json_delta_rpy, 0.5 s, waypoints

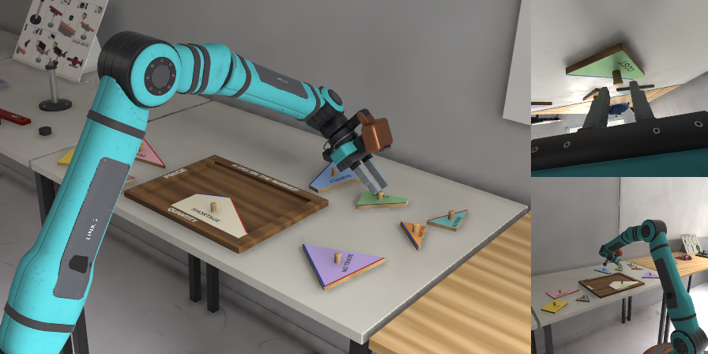R 905 31 44, 25 -71 -66, 94 33 0, 30. Base. Camera -124 -1105 776, 48 76 -43, 85 -53 1

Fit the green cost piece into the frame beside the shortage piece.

{"arm": {"position": {"x": 0.6, "y": -1.4, "z": -13.6}, "rotation": {"roll": 0.4, "pitch": 0.2, "yaw": 0.0}}, "base": {"forward": -0.1, "left": 0.0, "turn_left": 0.0}}
